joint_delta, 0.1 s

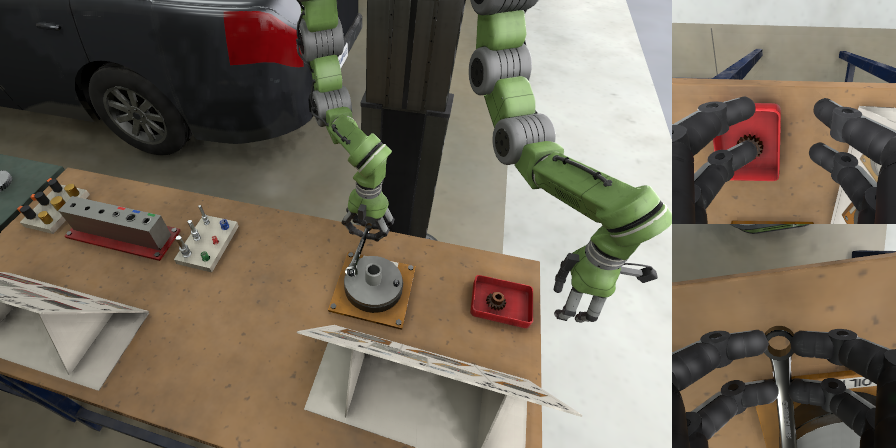R joints -33 -10 25 95 127 138 76, 379 -8 42, 2 0 -100, 11 99 1, 13, tips 19 -17 131, 18 12 130, -18 10 130, -18 -12 130. L joints 27 20 32 60 60 -147 -148, 534 430 147, 0 0 -100, 100 -1 0, 40, tips 18 28 147, 18 -28 147, -18 -28 147, -18 28 147. Torso joints 840. Base. Camera 1052 141 885, -61 -21 -76, -28 96 -4

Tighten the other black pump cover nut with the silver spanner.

R459566462469503495699487t500516490i500477480m500479484r500523484 L501503497498499502498501t500500500i500500500m500500500r500500500 B500500500
